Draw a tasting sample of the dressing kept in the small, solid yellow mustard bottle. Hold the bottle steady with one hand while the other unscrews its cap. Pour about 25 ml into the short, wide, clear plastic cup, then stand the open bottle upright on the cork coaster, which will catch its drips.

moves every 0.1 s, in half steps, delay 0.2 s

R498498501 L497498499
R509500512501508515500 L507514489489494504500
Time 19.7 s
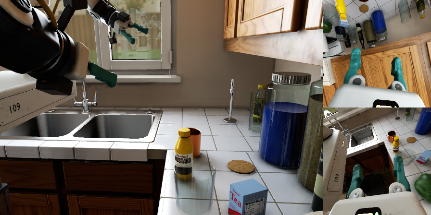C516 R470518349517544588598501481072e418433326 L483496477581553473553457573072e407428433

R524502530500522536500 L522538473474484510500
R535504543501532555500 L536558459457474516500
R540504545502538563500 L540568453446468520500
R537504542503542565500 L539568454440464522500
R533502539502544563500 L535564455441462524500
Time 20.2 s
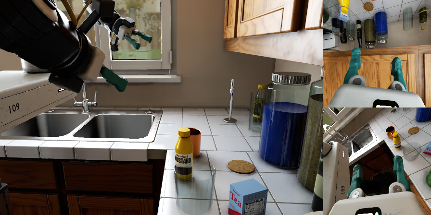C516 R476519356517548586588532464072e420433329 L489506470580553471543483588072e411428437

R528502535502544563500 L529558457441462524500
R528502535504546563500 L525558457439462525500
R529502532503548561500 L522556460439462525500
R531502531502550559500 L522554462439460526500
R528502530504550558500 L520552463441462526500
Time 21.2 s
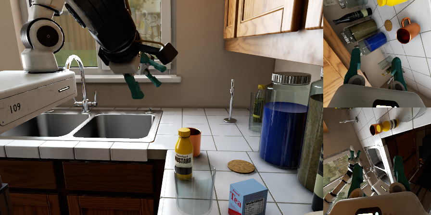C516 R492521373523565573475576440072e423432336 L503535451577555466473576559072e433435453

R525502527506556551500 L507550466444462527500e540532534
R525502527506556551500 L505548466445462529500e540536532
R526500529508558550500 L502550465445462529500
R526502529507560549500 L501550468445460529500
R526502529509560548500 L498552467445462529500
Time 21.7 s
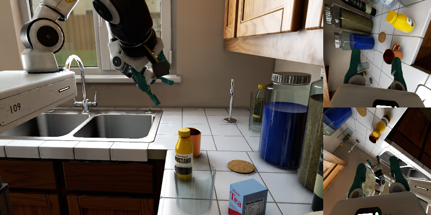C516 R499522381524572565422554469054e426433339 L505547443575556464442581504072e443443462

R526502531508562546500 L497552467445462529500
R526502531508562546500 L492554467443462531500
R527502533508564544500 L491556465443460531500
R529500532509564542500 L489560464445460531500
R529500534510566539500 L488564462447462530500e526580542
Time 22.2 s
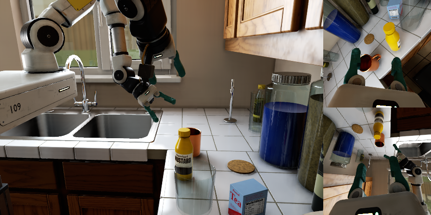C516 R506523389526578556404518520054e431435344 L505561434573556461432552448072e452456470

R532502535510566539500 L486568461447462530500
R536502540510566539500 L481572460448462532500
R536502540509564535500 L481572465460470525500
R533502539509558531500 L483568476478484515500
R523502528508542521500 L486548486491494505500
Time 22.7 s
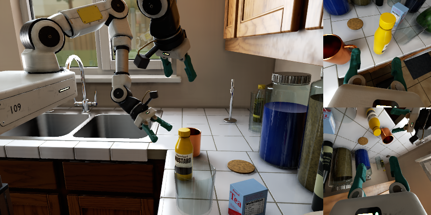C516 R515523398528584547428485568054e437439353 L502579425571557459447505415072e458478479

R511500513
L496502495500500500500
R496496495
hold
hold
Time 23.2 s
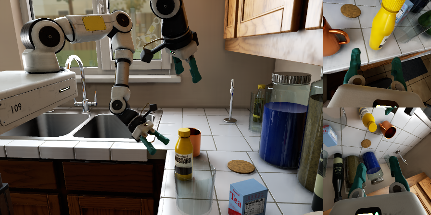C516 R519524402529585545444477579054e439440357 L501585423571557459450500414072e460486479

L498498501
R497498497
R494498496 L497496499
hold
hold
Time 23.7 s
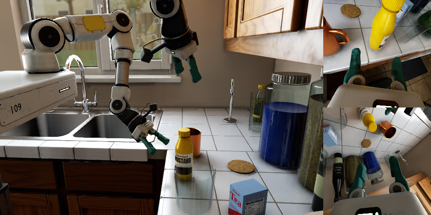C516 R519524402529585545443477579054e438440357 L501585424571557459450500414072e460485480

hold
L501500497
L519510487
L538522475
L553528466
L555528465
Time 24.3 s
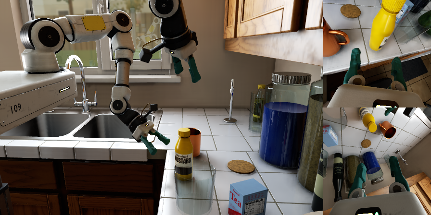C516 R518524402529585545444477579054e438440357 L504586422571557459450500414072e462488477

L552524466
L544518469e520526473
Re507502495 L537512474e514522480
L529508481
L515504488
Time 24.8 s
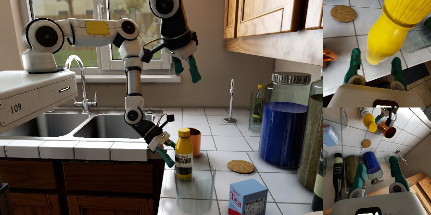C516 R519524402529585545443477579054e439439357 L517593415571557458449500414072e467495471

L504498494
hold
L497498499500500500460
L497498499500500500460
L497498499500500500460
hold
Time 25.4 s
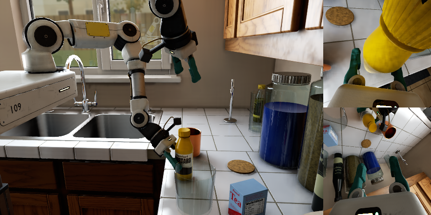C516 R518524402529585545444477579054e439440357 L520594413571557458450500414072e468496469

hold
L497498499500500500460
L497498499500500500490
L497498499500500500490
L497498499500500500490
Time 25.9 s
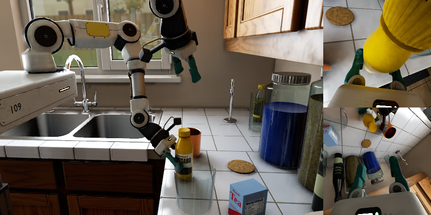C516 R519524402529585545444477579054e439440357 L520594413571557458450500414056e468496469

hold
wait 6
L495498498
hold
hold
hold
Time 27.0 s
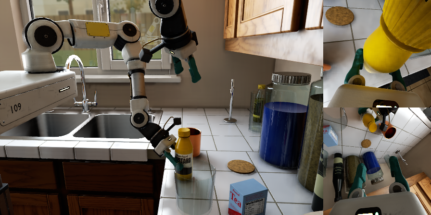C516 R519524402529585545443477579054e439440357 L520594413571557458450500414056e468496469

L497476499502500499500
R498498501 L500448500503500497500
R504500518 L505420507512498491500
R509502537e514518531 L513406517520498486500
R516504554e518524549 L525406533527498481500
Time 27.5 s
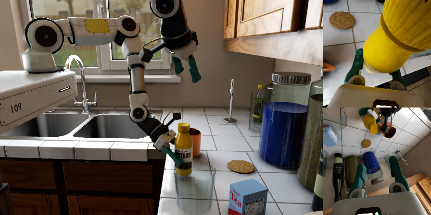C516 R519524403529585545444477579054e439441357 L520585413572557461450504413056e468487469

R517506564e516530556 L538416550531498480500
R518508568e518534555 L547432566534498477500
R520512565e517538553 L553444574534498477500
R519516557e518540549 L554458578532498478500
R516520550 L553468574528498479500
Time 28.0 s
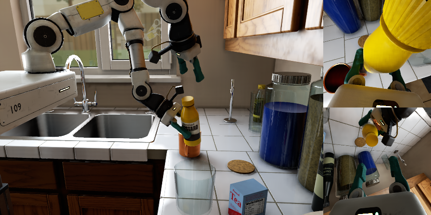C516 R524526418528585545444477579054e443448370 L529567426582552476454534418056e465469464

R513524536 L545476564522498484500
R511526524 L536482553517498489500
R504518511 L520488531
hold
hold
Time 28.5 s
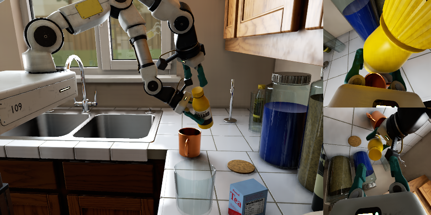C516 R528532427528585545444477579054e446455376 L540562441588546485460552425056e464467464

hold
L497496497499500498500
hold
hold
R507518508 L497498499
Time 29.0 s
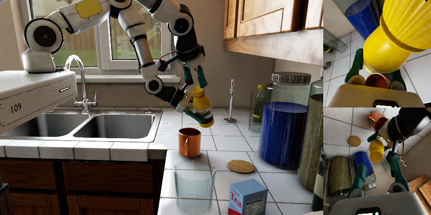C516 R528532427529585545443477579054e446455376 L540562442588545485461553425056e464467464

R514538516501502502500
R518546519e523554528
R516538515
R508522510
hold
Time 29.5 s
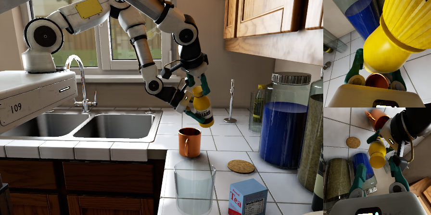C516 R532540431528585545444476580054e450463380 L540562442588545485461552425056e464467464

hold
R494496496500500500460
R495498498500500500460
R497498499500500500460
hold
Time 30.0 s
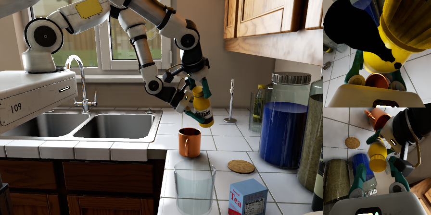C516 R532541431528585545444476580054e450464381 L540562442588545485461553425056e464467464

R497498497500500500462
hold
hold
hold
R497498497486460480500
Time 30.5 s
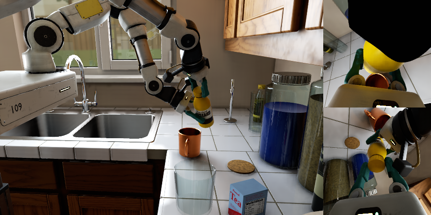C516 R532541432528585545444476580033e450464381 L540562442588545485461553425056e464467464

R497498497472422459500
R496498495465396445500
R497498492464394443500
R497498492464394443500
R500496494463396445500e506506498
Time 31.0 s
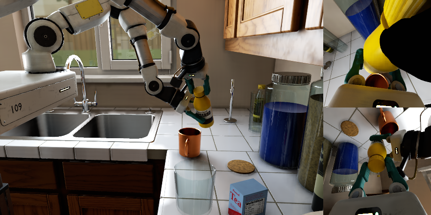C516 R532541432528585545407512534033e452464379 L540562441588545486461553425056e464467464

R500496494462396444500
R501496496464396443500e499506504
R498498494467398444500
R498496494467398444500e499504504
R500494494464396443500
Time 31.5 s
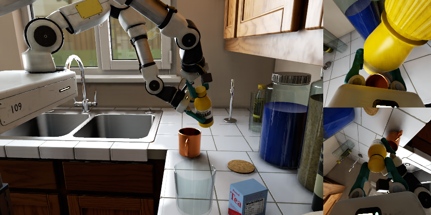C516 R532541432527585545433550445033e452464378 L540562442588546486461552424056e464467464

R501494496464396443500e500506506
R499494496464396443500
R499496496462396444500e498504505
R499494496462396444500e499506509
R501494496462398444500
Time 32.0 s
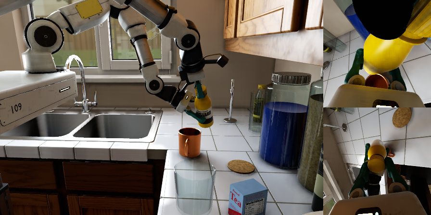C516 R532541432527585546526539412033e452463377 L540562442588545484460550423055e463467465

R501494496462396442500e500506506
R501494496463398441500e497504510
R499494498463398441500
R499494498463398441500e499504504
R500494500463396441500e498504505
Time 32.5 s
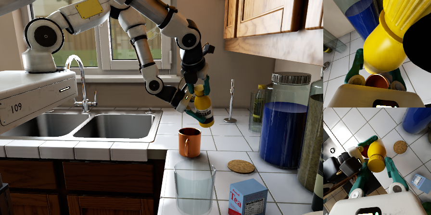C516 R532541431526585545593489466033e452463378 L541561442588544484461551424055e463468465

R500494500466396442500
R500494500466398442500e501502502
R499494498469402445500
R497490497480434463500
R494488496
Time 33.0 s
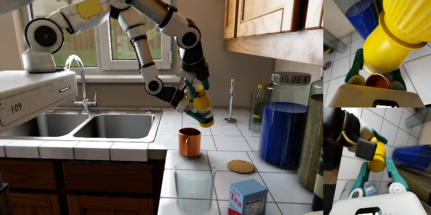C516 R532541431528585544568450554033e452463377 L540562442588545485461552424055e464467465

R494490496
hold
hold
hold
R484478480500500500500
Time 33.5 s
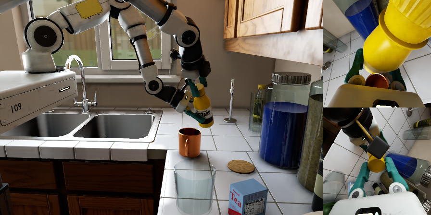C516 R532539431528585544558448563033e452462376 L540562442588545485460552424055e463467465

R470458460498500501500
R456444437493500505500
R444454423488502509500
R442500428483502513500
R444554440480504516500e487494511
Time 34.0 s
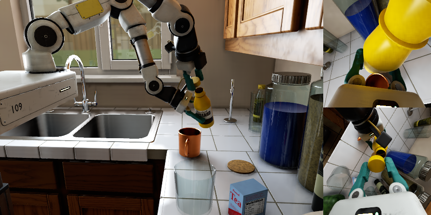C516 R525531421527587541559451565033e445450371 L540562441588545485460553425055e464467464

R458594460478504516500e508528533
R471612474478504516500e521548546
R479616484478504515500e524566555
R483618487480504514500e526578554
R485616488480504514500e525588551
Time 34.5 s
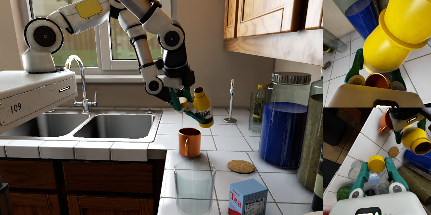C516 R516552411515596525566472570033e446456378 L540562442588545485461552425055e464467465

R488616490480504514500e522600549
R490618491479502512500e520610544
R492616495481502511500
R493610494484502508500
R494602496488504507500e512612509
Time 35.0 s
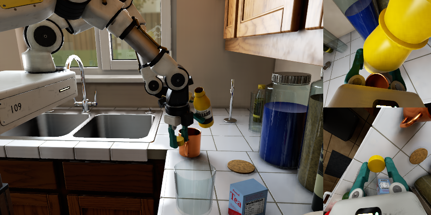C516 R514581410504600507570493571033e451481389 L540562442588545485461553425055e464467464

R496588495493502505500e507600502 Le502504499
R497572497496502501500
R497558497
R497544497
R497524499502500499500
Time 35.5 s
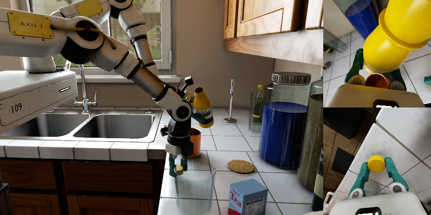C516 R513603409500600499571501570033e453503390 L540562442588545485461553425055e464467464

hold
hold
hold
R497498499
hold
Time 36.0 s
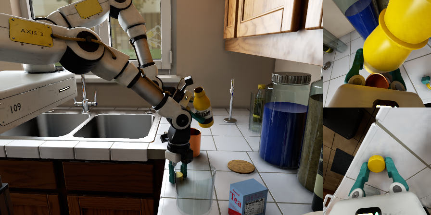C516 R513606409500600500571500570033e453506389 L540562442588545485461553425055e464467464

hold
hold
hold
hold
hold
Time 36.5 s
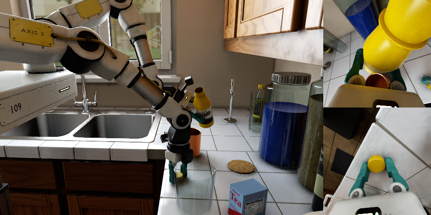C516 R513606409500600500571500570033e453506389 L540562442588545485461553425055e464467464

hold
R497498497500500500519
hold
hold
hold
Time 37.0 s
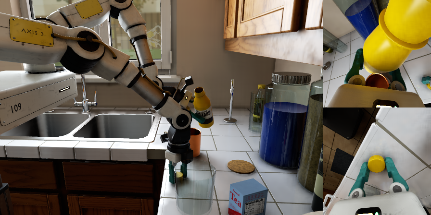C516 R513606409499600500571501570036e453506389 L540562442588545485461552425055e464467464

hold
R494482496 L489502483506500504500
R486460492502502499500 L478508457514502510500
R467444480510508498500 L465514434521504518500
R439444463523516498520 L459518423526504525500
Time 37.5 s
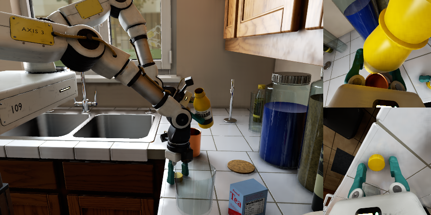C516 R512603409500600500571500570052e453501390 L539563439587548487459554427055e465466461

R418452451533522498500 L459520423529504528500
R408460446540526500500 L459520423531506531500
R416468452539524501500 L465518434528504530500
R433478463532520501500 L472512446522502524500
R444486469527518505500e543478354 L476510458516502520500
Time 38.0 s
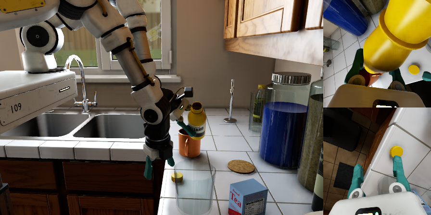C516 R495592398504596527582482554072e457472376 L530568421573569497443558442055e467460439

R445490471525516506500e541508315 L475510460516502520500
R442484470528516507500e524538274 L473512456516500520500
R441480466534518505500e493560272 L473512448516500522500
R438476463540520505500e461572284 L470512447516500522500e478506410
R429476458538520505500 L473510455519500517500
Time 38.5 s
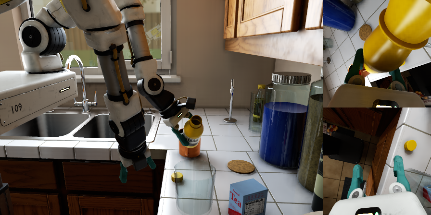C516 R481589391506588546590475536072e464474331 L524572410560580506432554451055e464458420

R428478460534518507500 L479506472526500512500
R433482467530514506500 L488502496532500507500
R449486478521510505500 L495498510538500505500
R472492489 L496496518542500504500
R491498499 L495496517537500503500
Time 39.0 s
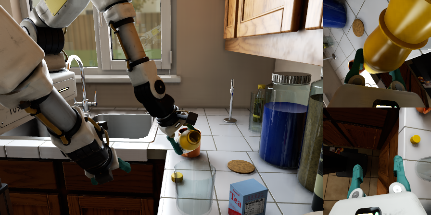C516 R465584381510574567595472517072e447488296 L520573404551582525427557464055e458461403

L497496510522500503500
hold
hold
hold
hold
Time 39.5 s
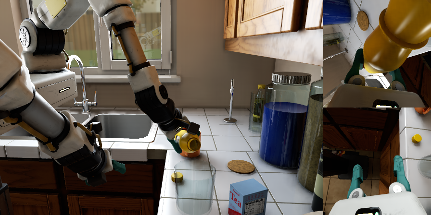C516 R465584381510573568595473516072e445489295 L520573406549577539425561474055e459464401

hold
L499498504
R497500503 L500498506
hold
R497498503
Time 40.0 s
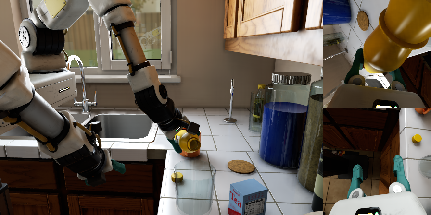C516 R465584381510573568595473516072e446489295 L520573406550577539425561474055e459464401

hold
hold
hold
hold
hold
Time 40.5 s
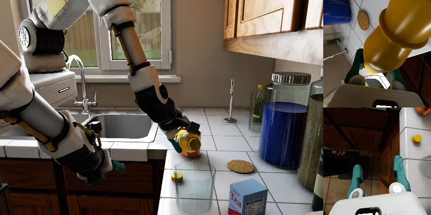C516 R465584381510573568595473516072e446489295 L520573407550577539425561474055e459464401

hold
hold
L497496503506500500500
L499494503513500500500
L499492503515500501500
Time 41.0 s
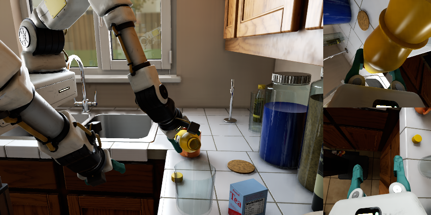C516 R465584381510573568595473516072e446489295 L520573407550577540425561475055e459464401

L497492503515500501500
L497492503515500501500
L496492501515500501500
L496494501511500500500
hold
